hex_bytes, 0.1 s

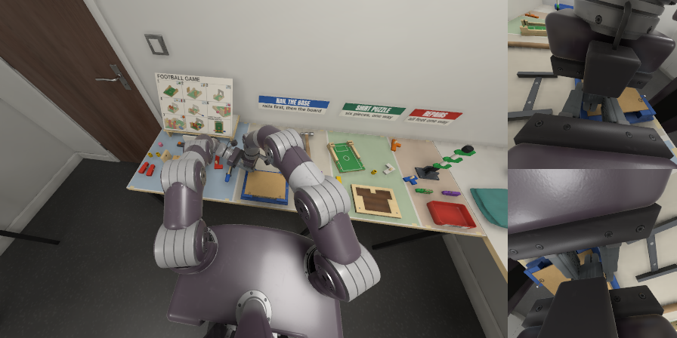R -9 749 482, 0 100 0, 37 0 93, 1. L -10 727 482, 87 34 -35, -38 1 -93, 35. Base. Camera 801, 0 84 54, 100 0 0

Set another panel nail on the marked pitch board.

7FB7FA808800800800FFF800800800800800800FEA800800800
